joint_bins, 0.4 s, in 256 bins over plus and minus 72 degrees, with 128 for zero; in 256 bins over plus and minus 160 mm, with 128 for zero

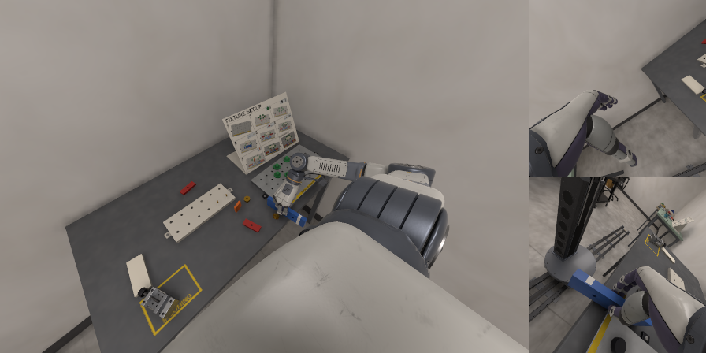R joints -16 62 -7 97 97 -75 -101, 309 -387 46, 0 0 -100, -16 99 0, 14, tips 15 31 124, 24 60 126, 6 61 126, -10 41 66, -21 39 60. L joints -33 71 82 117 89 -103 9, 332 511 484, 0 0 -100, -100 0 0, 96, tips 15 12 123, 21 -106 124, 4 -106 125, -13 -107 122, -28 -104 102. Torso joints 874. Base. Head -45 50. Camera 104 -54 721, 45 -45 -77, -71 -71 0

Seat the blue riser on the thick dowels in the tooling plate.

128 128 128 128 128 128 128 0 130 142 123 126 121 124 127 121 124 128 128 126 128 128 126 128 128 128 128 128 128 128 255 128 128 128 128 128 128 128 128 128 128 128 128 128 128 128 128 128 128 128 128 128
